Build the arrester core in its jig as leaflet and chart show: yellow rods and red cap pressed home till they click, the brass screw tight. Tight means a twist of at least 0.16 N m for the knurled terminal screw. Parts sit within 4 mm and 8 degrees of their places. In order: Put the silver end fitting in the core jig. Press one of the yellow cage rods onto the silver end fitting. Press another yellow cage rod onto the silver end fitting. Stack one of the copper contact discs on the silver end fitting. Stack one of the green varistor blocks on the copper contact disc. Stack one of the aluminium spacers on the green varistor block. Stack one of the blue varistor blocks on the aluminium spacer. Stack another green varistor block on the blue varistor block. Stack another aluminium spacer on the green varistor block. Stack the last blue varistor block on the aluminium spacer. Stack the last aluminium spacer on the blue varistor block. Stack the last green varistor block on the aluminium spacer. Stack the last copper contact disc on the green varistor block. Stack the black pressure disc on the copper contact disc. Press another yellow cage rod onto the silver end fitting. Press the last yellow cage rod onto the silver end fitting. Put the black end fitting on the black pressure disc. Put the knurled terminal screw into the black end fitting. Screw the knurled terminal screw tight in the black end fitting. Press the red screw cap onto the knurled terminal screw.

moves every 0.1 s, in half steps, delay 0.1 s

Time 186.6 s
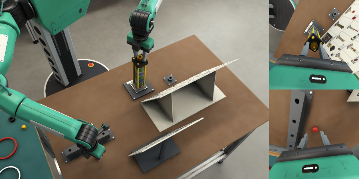C556 R457759339500600500586500449044e375675372 L507710438500600500590500456035e534656528

L500498503499378501500
L500498503499378501500e496486498
L498500504500378503500
L498498504500378500500e494484497
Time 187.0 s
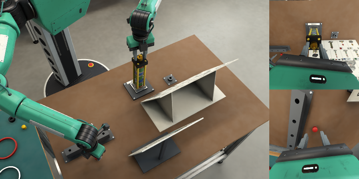C556 R457759339500600500586500449044e374675372 L507710438500600500591500541035e533653528

L500498503500378500500
L499498501500378500500e493480496
L499498501499378501500
L500496503499378501500e493478498
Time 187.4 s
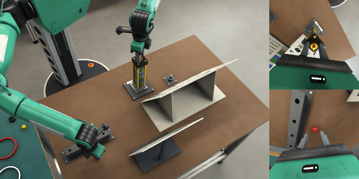C556 R457759339500600500586500449044e374675372 L507710438500600500526499597035e532649528

L500498506499378501500
L500498503500378500500
L500498503500378500500e490480493
L500498503500404500473
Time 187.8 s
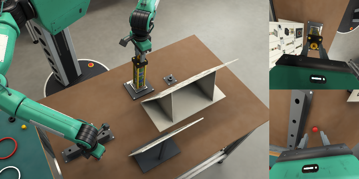C556 R457759339500600500586500449044e375675372 L507710438500600501442500581035e531645528

L498498504500452500500
hold
hold
hold
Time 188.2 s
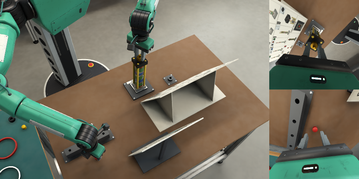C556 R457759339500600500586500449044e375675372 L507710438500600501419500559025e530642528

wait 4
L501500504
hold
hold
hold
L500500503500544500500
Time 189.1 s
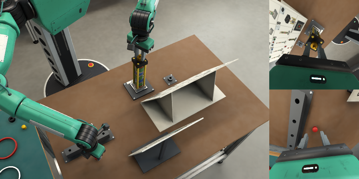C556 R457759339500600500586500449044e375675372 L507710438500600500419500559025e530642528

L500500503499590499500e506520497
L500500503500610500500
L498500504500614500500
L500500503500614500500e507524499
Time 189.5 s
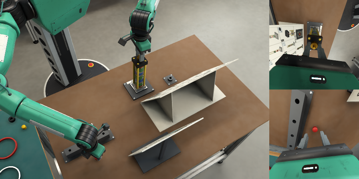C556 R457759339500600500586500449044e375675372 L507710438500600500467500595025e531645528

L501500504500614500500
L500500503500612500500
L498500504500612500500e504522496
L500500506501614499500
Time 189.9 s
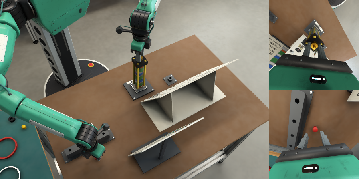C556 R457759339500600500586500449044e375675372 L507710438500600500547500588025e533650528

L501500504501614499500e502516496
L500500503500614500500
L501500504500612500500
L501500504501614499500e502514496
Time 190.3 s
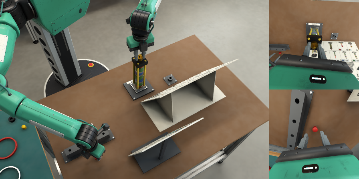C556 R457759339500600500586500449044e374675372 L507710438500600500597500526025e533653528

L501500504500612497500
L500500503500612497500
L501500504500608500500e502516496
L501500504500584500500
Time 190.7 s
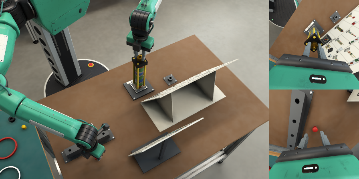C556 R457759339500600500586500449044e375675372 L507710438500600500586500449025e534656528

L500498503500484500500
hold
hold
hold
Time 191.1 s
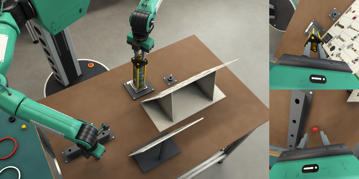C556 R457759339500600500586500449044e375675372 L507710438500600500584500446025e534657528

hold
L500498503499510499500
L500498503499524499500
L500498503500530500500
L500498503500528500500
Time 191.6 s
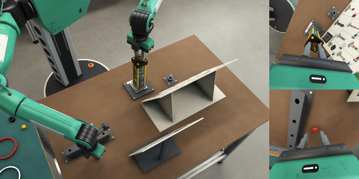C556 R457759339500600500586500449044e375675372 L507710438500600500580500440024e534657528

L499498501500520500500
hold
hold
hold
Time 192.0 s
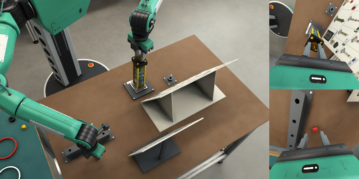C556 R457759339500600500586500449044e375675372 L507710438500600501571500430025e534658528

hold
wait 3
L500498503499494499500
L500498503499488499518
L500498503500490500500
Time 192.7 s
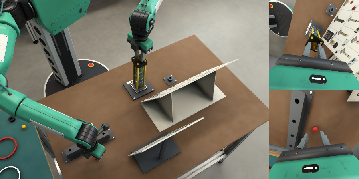C556 R457759339500600500586500449044e375675372 L507710438500600500573500432024e534658528

hold
L500498503
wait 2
R504510504
R508524506
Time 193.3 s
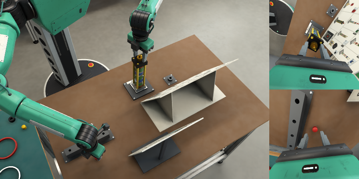C556 R457759339500600500586500449044e374675372 L507710438500600501575500434042e534658528

R508532506
R503528503
R500524503
R500522503
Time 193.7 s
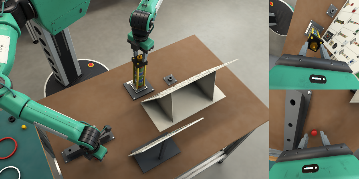C556 R458765339500600500586500449044e377678373 L507710438500600501575500434042e534658528

R500512503
R500502503
hold
hold
R500496503500500500460
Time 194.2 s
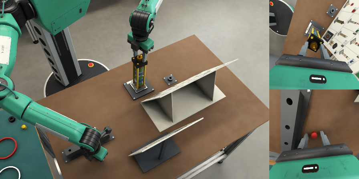C556 R458769339500600500586500449044e378680373 L507710438500600501575500434042e534658528

R500498503500500500460
R500498503500500500470
hold
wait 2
R500476503 L500478503
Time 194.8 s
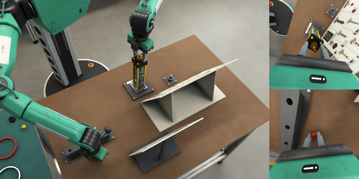C556 R458769339500600500586500449021e378680373 L507710438500600501575500434042e534658528

R501452507 L501456504e496476501
R512426527 L508444509
R522416553 L521448519
R536418579 L546472534
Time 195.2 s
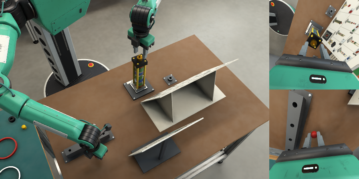C556 R459760341500600500586500449021e376676373 L508703438500600500575500434042e534654528

R542428595 L569498545
R548432603e532462508 L589514556e524516566
R551430603 L600516562e522516570
R548430603 L604516567499500499500e521520571
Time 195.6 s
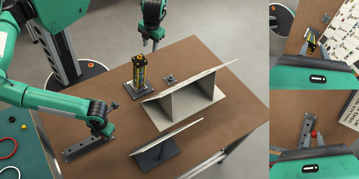C556 R468745359500600500586500449021e378668373 L521701446500600500575500434042e537654538

R545432603 L604516567e516518567
R546432602500498500500 L596514561e512518557
R548430603 L583512553500500500500e509516544
R546432602 L562510540e505512528
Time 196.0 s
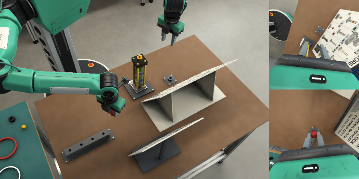C556 R479731380500600500586500449021e387660376 L542704459500600499575500434042e541658553

R545432600 L542506527e502508517
R545432600 L518500513e501506504
R546430602 Le500502497
R546432602
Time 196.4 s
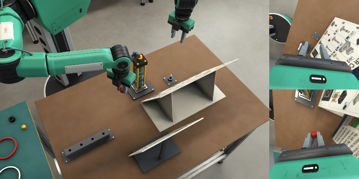C556 R489717401500600500586500450021e398652381 L552706465500600499575500434042e542659558

R545434600
R544434596500500500500
R541438590
R532452575
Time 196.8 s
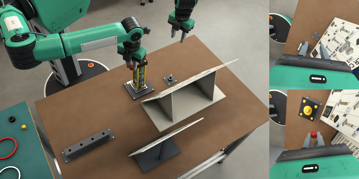C556 R499703422500600500586500450021e412644390 L552706465500600500575500434042e542659558

R522468553 L497498500
R512488530
R505502514
R500512506
